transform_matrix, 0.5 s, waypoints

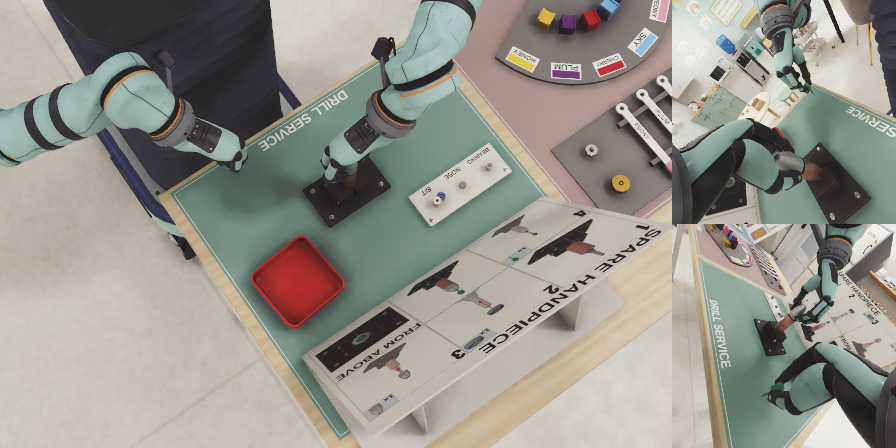R 389 -86 77, 4 3 -100, 83 55 5, 2, tips 13 29 104, 13 49 105, 6 38 53. L 495 43 106, 0 2 -100, -1 100 2, 17, tips 12 -24 104, 20 -54 105, 5 -54 104. Base. Camera 835 -232 1234, -24 18 -95, 58 82 1
right matrix: -0.553 0.832 0.043 0.389 0.833 0.552 0.031 -0.086 0.002 0.052 -0.999 0.077; gripper: 0.002; thumb: 0.013 0.029 0.104; index: 0.013 0.049 0.105; middle: 0.006 0.038 0.053
left matrix: -1.000 -0.006 0.003 0.495 -0.006 1.000 0.018 0.043 -0.003 0.018 -1.000 0.106; gripper: 0.017; thumb: 0.012 -0.024 0.104; index: 0.020 -0.054 0.105; middle: 0.005 -0.054 0.104
base: 0.000 0.000 0.000

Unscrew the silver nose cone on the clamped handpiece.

right matrix: -0.552 0.833 0.043 0.389 0.834 0.551 0.031 -0.086 0.002 0.053 -0.999 0.077; gripper: 0.000; thumb: 0.013 0.036 0.102; index: 0.014 0.041 0.102
left matrix: -0.454 -0.891 -0.001 0.494 -0.891 0.454 0.005 0.043 -0.004 0.004 -1.000 0.106; gripper: 0.002; thumb: 0.016 -0.042 0.098; index: 0.019 -0.046 0.102; middle: 0.005 -0.047 0.102
